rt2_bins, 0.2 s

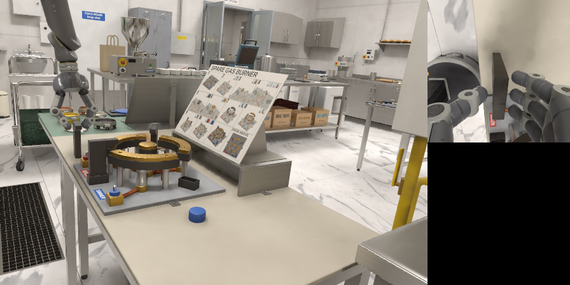R 368 468 127, 8 -14 -99, 100 0 8, 34, tips 0 -30 176, 30 28 178, 0 28 178, -30 28 178. Base. Camera 211 -740 405, 49 83 -27, 87 -49 8

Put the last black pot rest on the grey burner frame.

0 128 128 128 128 128 128 200 128 129 128 128 127 128 128 126 128 128 126 128 128 128 128
